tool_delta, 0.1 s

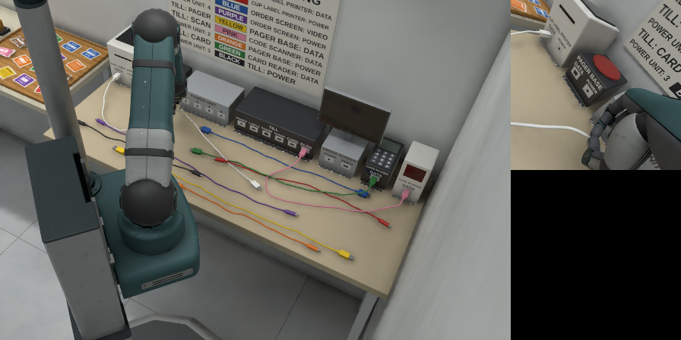R -186 1124 1264, -6 100 0, 7 0 100, 0, tips 18 37 106, 20 50 107, 7 45 63. Base. Camera 2039, 5 74 67, 100 -6 0

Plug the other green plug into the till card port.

R524512491500502499500t501509495i501492495m500500500 B500500500
